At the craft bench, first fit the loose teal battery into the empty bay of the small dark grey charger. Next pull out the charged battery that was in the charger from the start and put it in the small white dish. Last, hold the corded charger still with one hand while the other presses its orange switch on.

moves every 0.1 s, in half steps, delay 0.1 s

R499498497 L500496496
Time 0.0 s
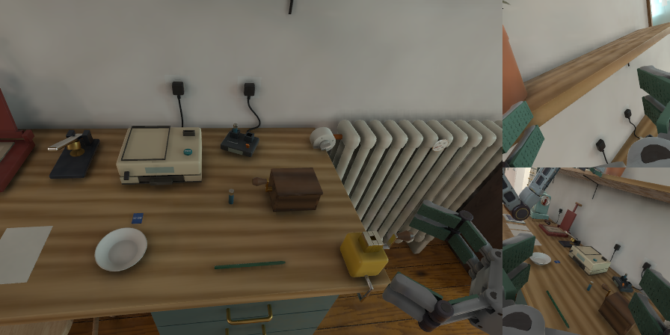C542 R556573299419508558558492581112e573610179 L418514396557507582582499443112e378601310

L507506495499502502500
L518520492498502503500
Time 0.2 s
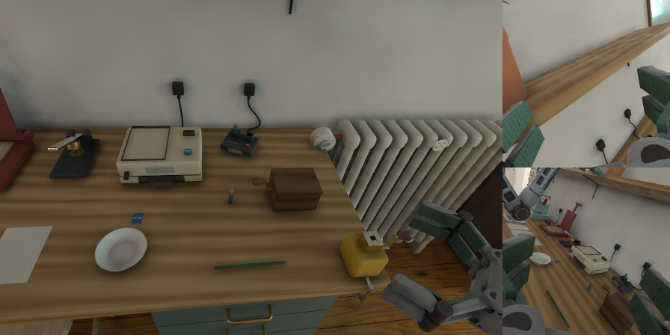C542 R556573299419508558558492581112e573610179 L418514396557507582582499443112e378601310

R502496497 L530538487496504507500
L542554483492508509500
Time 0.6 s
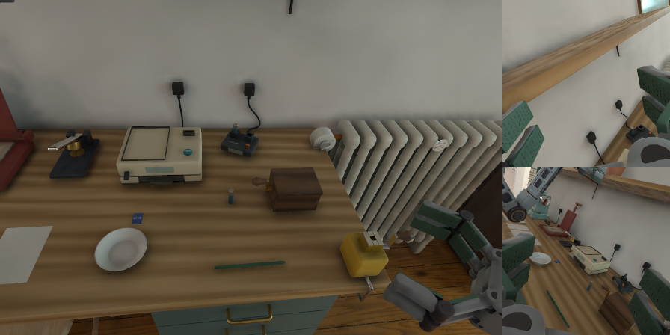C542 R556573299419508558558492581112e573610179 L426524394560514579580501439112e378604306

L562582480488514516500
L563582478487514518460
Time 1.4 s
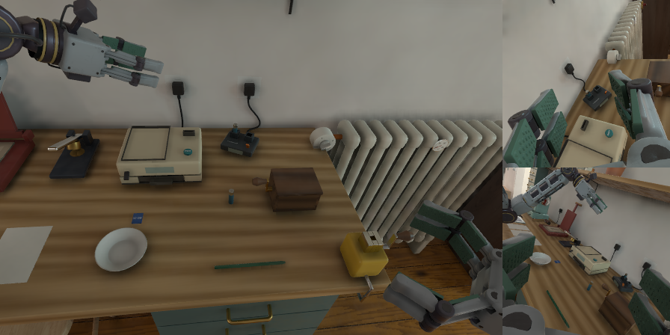C542 R556573299419508558558492581112e573610179 L453561387567545559564507423062e376608297

L559582478484516521500
L561582477485516519500
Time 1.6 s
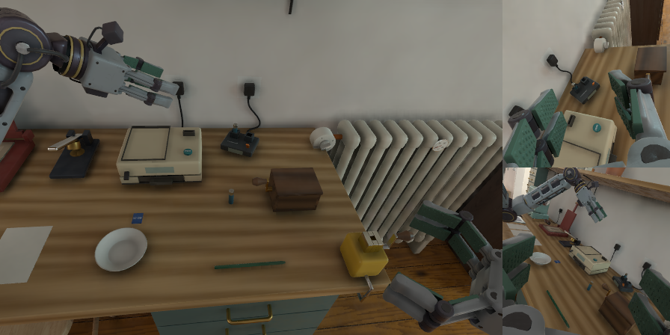C542 R556573299419508558558492581112e573609179 L460570385566554553559508419062e375607298

L561582477486516520500
L560582479486516520500
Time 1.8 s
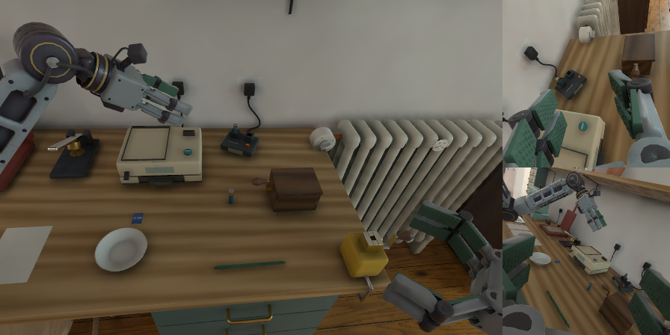C542 R556573299419508558558492581112e573610179 L467580383565561546553507416062e374606299

L559582481486516520500e518492529
L560582479487514518500e527498529
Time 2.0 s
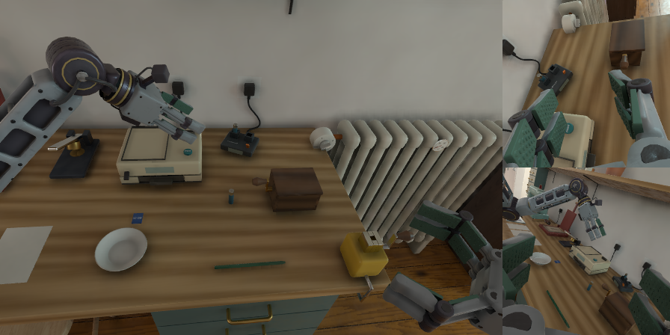C542 R556573299419508558558492581112e573610179 L473589382562568538548506412062e374604302

L560580479486514517500e532500530
L559580478488514516500e537502528
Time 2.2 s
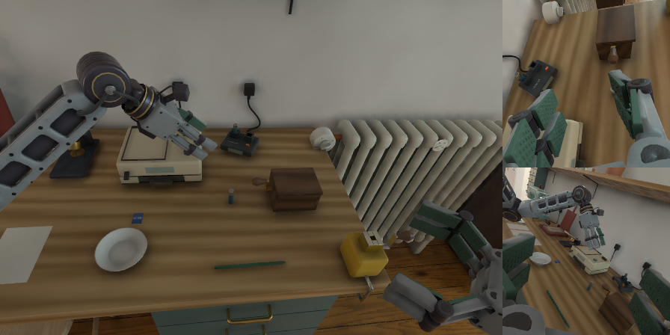C542 R556573299419508558558492581112e573610179 L480599380559574532543505410062e377604305

L557574482489512515500e541504521
L552568481490510513500e543508518
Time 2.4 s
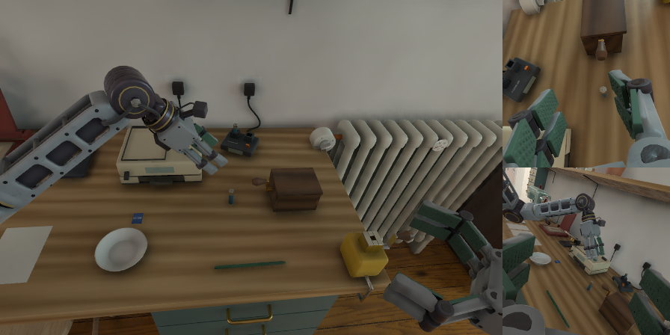C542 R556573299419508558558492581112e573610179 L487608378556579525538503407062e380604308

L543554485492508509500
L532542488496506507500
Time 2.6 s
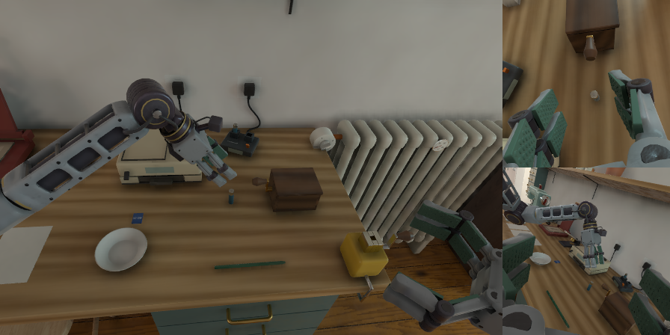C542 R556573299419508558558492581112e573610179 L492615376553583520534501406062e385605310

L520522493498502503500
L507506495
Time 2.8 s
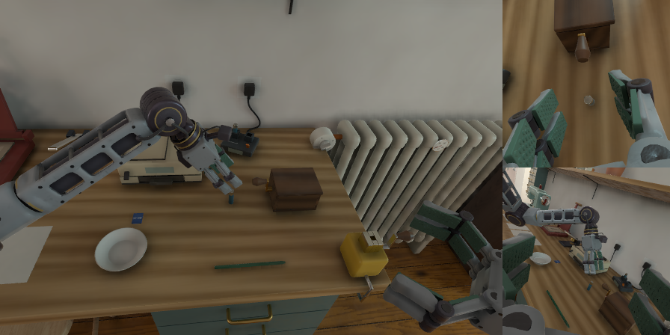C542 R556573299419508558558492581112e573610179 L495619376551584518532500405062e388605311

hold
hold
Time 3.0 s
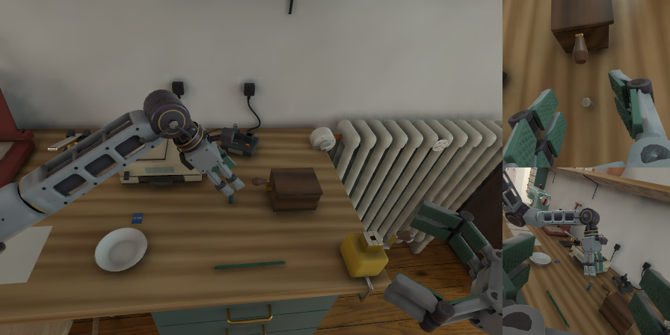C542 R556573299419508558558492581112e573610179 L496620375551584518533500405062e388606311

hold
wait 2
L499494497
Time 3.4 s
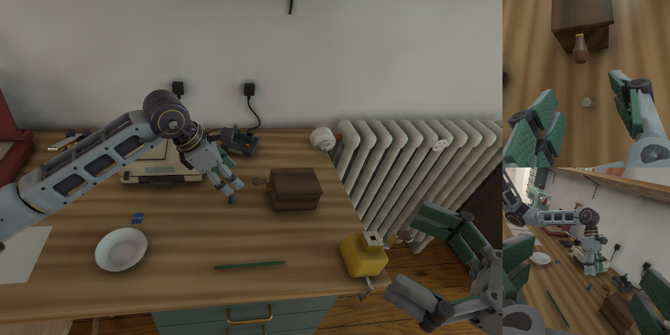C542 R556573299419508558558492581112e573610179 L496620375551584518533500406062e388606311

hold
hold
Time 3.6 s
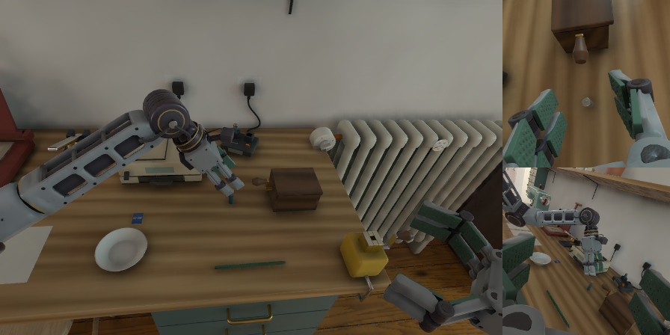C542 R556573299419508558558492581112e573610179 L496620375551584518533500406062e388606311

hold
L505508503500500500473
L511520509
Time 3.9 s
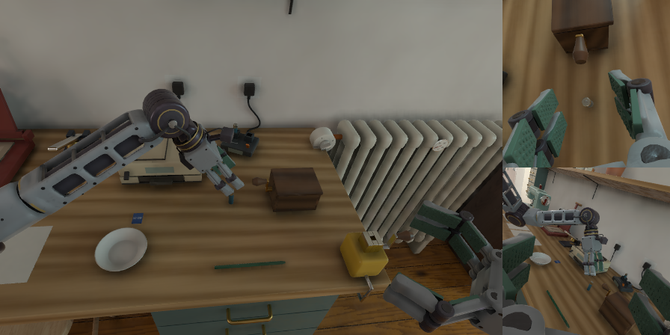C542 R556573299419508558558492581112e573610179 L496620375551584518533500406062e388606311

L518534513
L520542514
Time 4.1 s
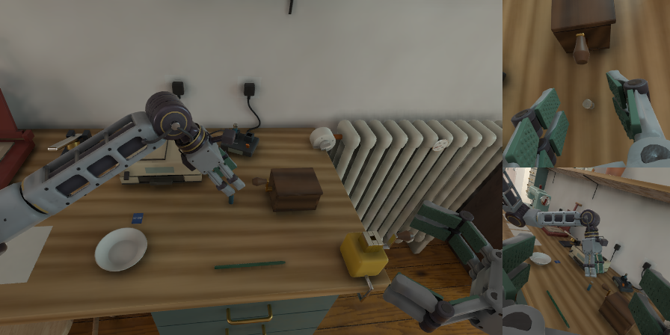C542 R556573299419508558558492581112e573610179 L497622376551584518533500406051e389606311

L514546508
L505546503e510514487
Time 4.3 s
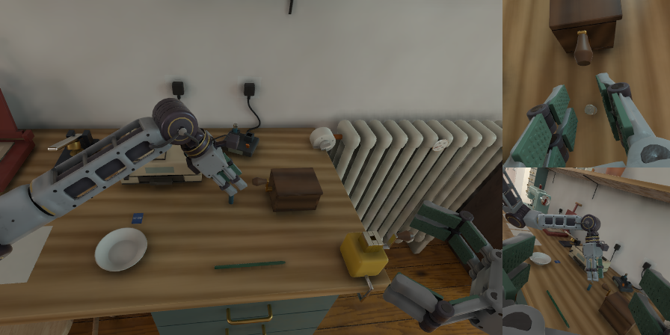C542 R556573299419508558558492581112e573610179 L499627378551584517533500405035e391607311

L500536500
L499522497
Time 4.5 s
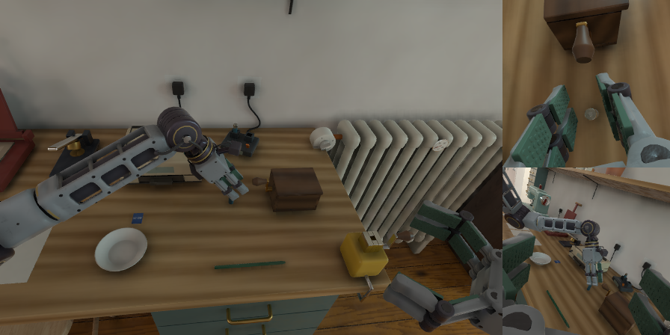C542 R556573299419508558558492581112e573610179 L500632379551584517533500405035e392608310

L499510497
hold
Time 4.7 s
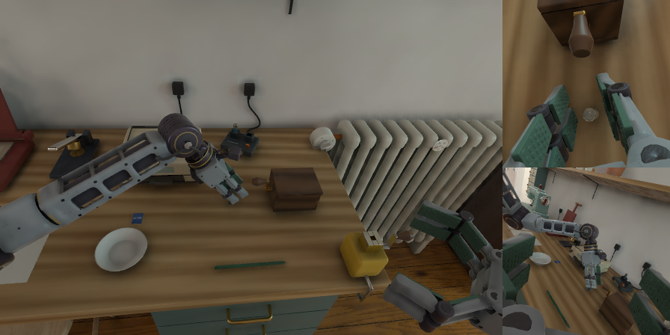C542 R556573299419508558558492581112e573610179 L500635379551584518533500405035e392609309

hold
hold
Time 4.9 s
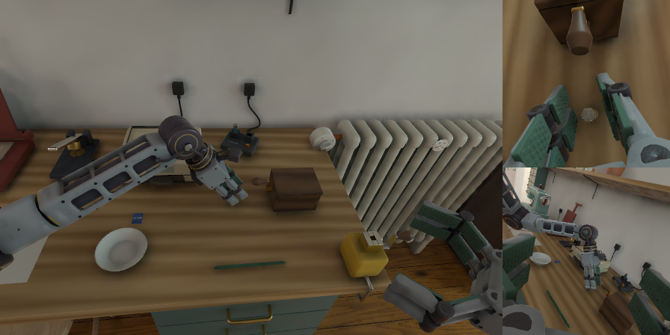C542 R556573299419508558558492581112e573610179 L500636379551584518533500405035e392609309

L498496499500500500465
hold
hold
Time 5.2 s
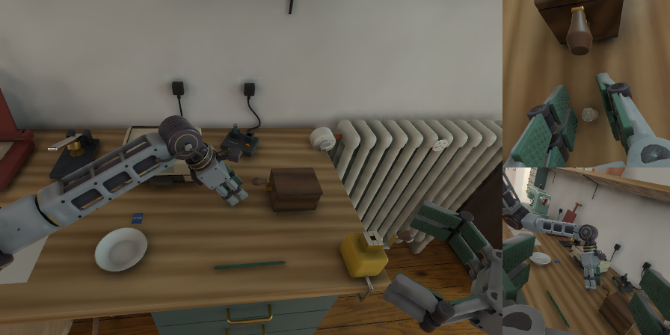C542 R556573299419508558558492581112e573610179 L500636379551584518533500405032e392609309

hold
hold
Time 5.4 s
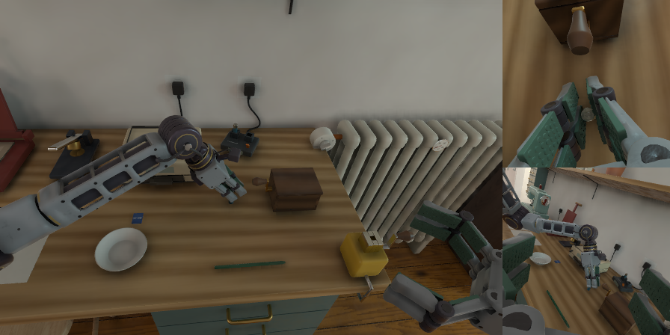C542 R556573299419508558558492581112e573610179 L500636379551584518533500405013e392609309

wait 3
L499486497
L499466497
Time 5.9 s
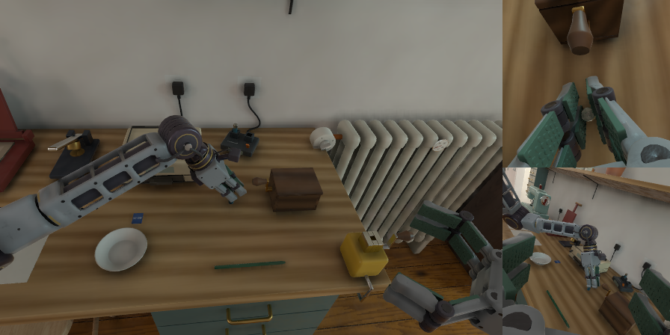C542 R556573299419508558558492581112e573610179 L500636379551584518533500405013e392609309

L499442497
L498420499500498500500
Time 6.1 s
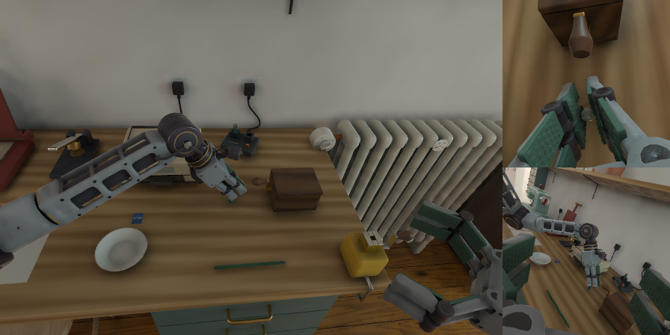C542 R556573299419508558558492581112e573610179 L500633379551584518533500406013e392608310

L498402503500492500500e519484527
L499394511500484500500e531484531
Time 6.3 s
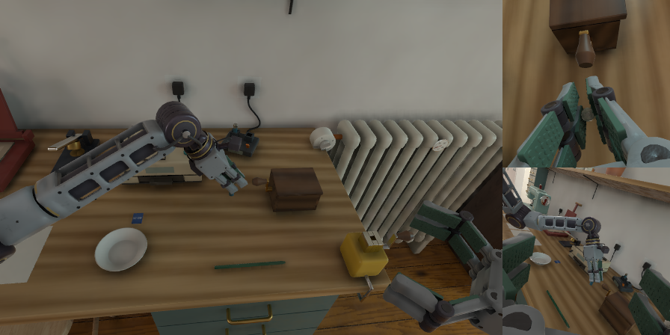C542 R556573299419508558558492581112e573610179 L500625379551584518533500406013e392606312

L499406534500478500500e539478536
L499430571500476500500e543474541
